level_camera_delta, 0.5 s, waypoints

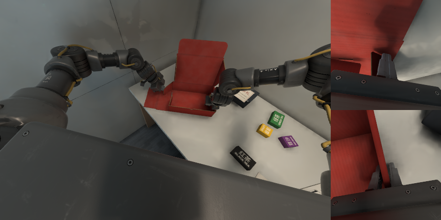R 293 576 385, 19 90 39, 98 -14 -17, 18. L -3 569 496, 49 87 11, 16 -21 96, 0. Base. Camera 604, 0 86 51, 100 0 0

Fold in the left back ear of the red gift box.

R503505500502500498496 L548502489493504481500 B500500500
